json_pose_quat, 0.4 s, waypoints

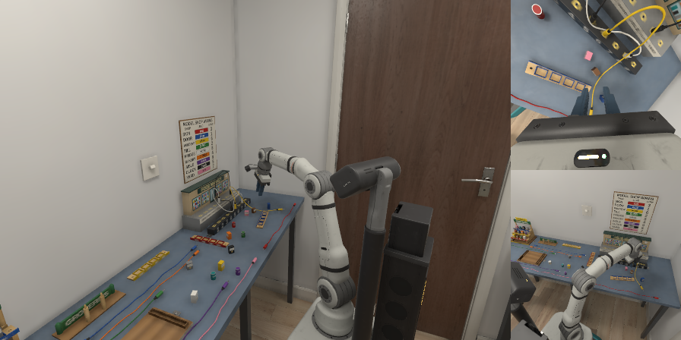R 576 -201 136, 28 -9 -96, 81 -51 29, 26. Base. Camera -205 836 622, 59 -76 -27, -79 -61 -1
{"arm": {"position": [0.576, -0.201, 0.136], "rotation": [0.108, 0.863, 0.483, 0.102], "gripper": 0.026}, "base": [0.000, 0.000, 0.000]}

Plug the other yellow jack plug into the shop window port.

{"arm": {"position": [0.536, -0.241, 0.136], "rotation": [0.175, 0.769, 0.613, -0.042]}}
